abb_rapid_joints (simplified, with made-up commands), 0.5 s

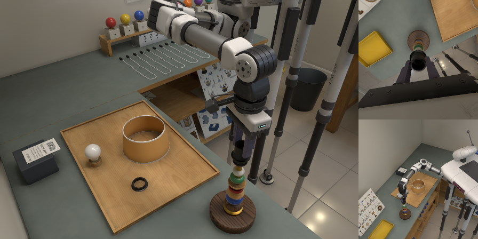R joints -31 109 -92 89 -71 88 106, 367 538 282, 1 1 -100, 22 -97 -1, 35. Torso joints 666. Base. Camera 580 1016 762, -10 -78 -61, -99 14 -3
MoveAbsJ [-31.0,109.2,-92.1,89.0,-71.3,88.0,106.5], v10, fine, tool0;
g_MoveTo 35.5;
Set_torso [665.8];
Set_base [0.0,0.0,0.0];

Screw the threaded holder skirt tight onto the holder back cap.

MoveAbsJ [-31.3,113.1,-96.6,88.9,-66.8,84.0,161.5], v40, fine, tool0;
g_MoveTo 25.8;
Set_base [-0.2,0.2,0.0];
